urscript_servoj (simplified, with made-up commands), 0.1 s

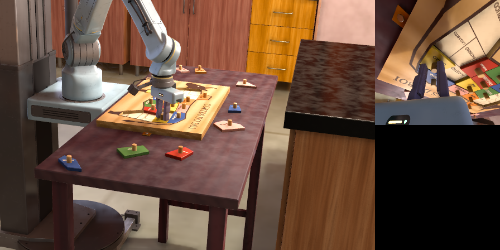R joints 49 34 14 105 -25 49 -97, 445 -315 37, 0 0 -100, -82 57 0, 20. Torso joints 467. Base. Camera 846 -1803 575, -20 92 -35, 97 23 5
servoj([0.8544, 0.5902, 0.2376, 1.8399, -0.4282, 0.8541, -1.6947])
rq_move(183)
set_torso([0.467])
set_base([0.000, 0.000, 0.0000])

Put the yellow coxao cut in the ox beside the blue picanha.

rq_move(163)
set_base([0.000, 0.000, -0.0001])
